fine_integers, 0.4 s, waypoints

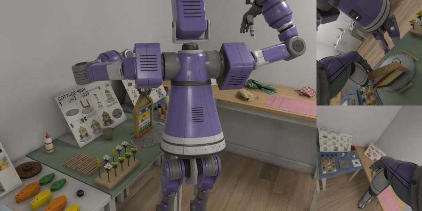R 301 -383 588, 0 0 -100, 100 0 0, 96, tips 15 -12 123, 21 106 124, 4 106 125, -13 107 122. L 350 171 260, 30 -9 -95, 66 74 14, 23, tips 16 -27 126, 21 -65 127, 3 -65 128, -10 -40 66. Base. Camera -1110 313 799, 91 -14 -39, -15 -99 0
30091,-38300,58831,22203,22215,-3,9600,1496,-1204,12306,2111,10565,12424,396,10633,12532,-1254,10669,12163,34986,17102,26000,10236,26281,326,2279,1614,-2714,12626,2130,-6533,12744,282,-6453,12809,-1010,-4039,6624,0,0,0

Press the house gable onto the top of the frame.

30091,-38323,58808,22206,22212,9,9600,1492,-1200,12307,2112,10562,12425,393,10631,12533,-1256,10666,12164,34943,17131,28943,10241,26291,334,3504,1563,-2126,12469,2198,-7274,12632,428,-7249,12647,-1008,-4038,6632,-27,-27,2
